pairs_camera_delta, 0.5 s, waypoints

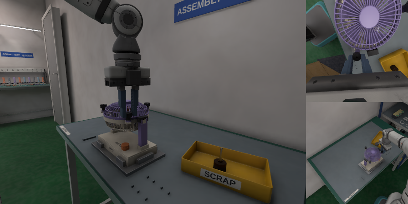R -66 28 414, -1 98 19, 85 -9 52, 21. Base. Camera 275, 1 -98 -19

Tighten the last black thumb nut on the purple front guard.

position x=-5 y=+0 z=+0 rotation rx=-1.0 ry=+64.5 rz=+12.2 grip=+15
